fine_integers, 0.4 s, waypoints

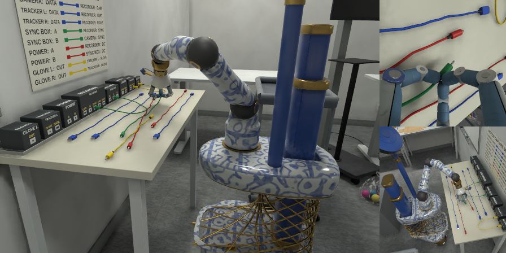R 450 -159 840, 17 -53 -83, -70 -66 27, 4, tips 0 -13 132, 7 4 130, -8 6 131. Base. Camera 74 1070 1156, 18 -92 -35, -98 -19 1
45010,-15916,83974,24645,-9563,5084,419,0,-1306,13164,650,353,13014,-807,561,13080,0,0,0

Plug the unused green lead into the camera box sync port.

46275,-16503,85060,25130,-8117,5561,8,0,-1006,13063,662,361,13018,-615,355,12936,-19,2,-5
